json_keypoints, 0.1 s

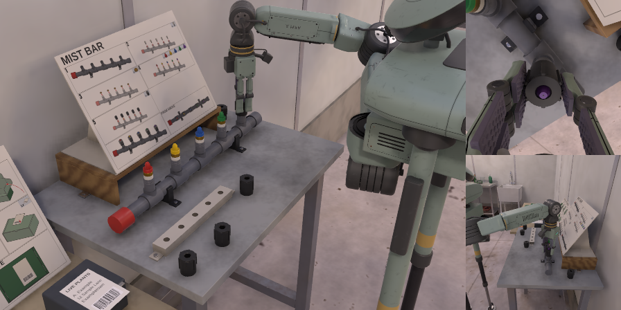R 664 -138 122, 0 0 -100, 77 -64 0, 35. Base. Camera -69 1019 798, 47 -71 -53, -83 -55 0
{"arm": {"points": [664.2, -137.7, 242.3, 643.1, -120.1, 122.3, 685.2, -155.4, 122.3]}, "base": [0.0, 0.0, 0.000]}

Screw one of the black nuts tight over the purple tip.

{"arm": {"points": [664.2, -137.7, 243.3, 638.8, -116.5, 123.3, 689.5, -159.0, 123.3]}, "base": [0.0, 0.1, 0.000]}
